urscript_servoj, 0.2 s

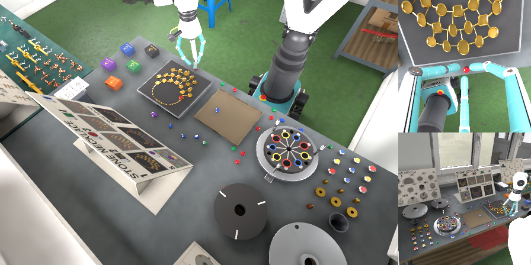R joints 110 88 -95 131 -89 91 -1, 371 -325 44, 1 1 -100, -72 -69 -1, 22, tips 0 -17 199, 15 9 200, -15 8 200. Torso joints 188. Base. Camera 898 60 668, -37 -29 -88, -51 86 -7
servoj([1.9171, 1.5443, -1.6567, 2.2815, -1.5469, 1.5947, -0.0248])
rq_move(223)
set_thumb([0.000, -0.017, 0.199])
set_index([0.015, 0.009, 0.200])
set_middle([-0.015, 0.008, 0.200])
set_torso([0.188])
set_base([0.000, 0.000, 0.0000])

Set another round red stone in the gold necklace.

servoj([1.8941, 1.5741, -1.6680, 2.3037, -1.5651, 1.5775, 0.0237])
set_thumb([0.000, -0.017, 0.200])
set_index([0.015, 0.009, 0.199])
set_middle([-0.015, 0.008, 0.199])
set_base([0.000, 0.000, -0.0003])
